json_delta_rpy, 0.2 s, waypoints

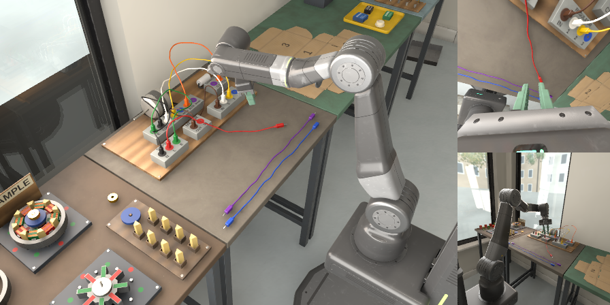R 567 -56 990, -9 -27 -96, 58 -80 17, 19. Base. Camera -49 845 1839, 44 -55 -71, -80 -60 -3

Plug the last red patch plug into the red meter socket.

{"arm": {"position": {"x": -11.3, "y": -34.5, "z": -10.3}, "rotation": {"roll": -3.7, "pitch": 8.0, "yaw": 3.8}}}
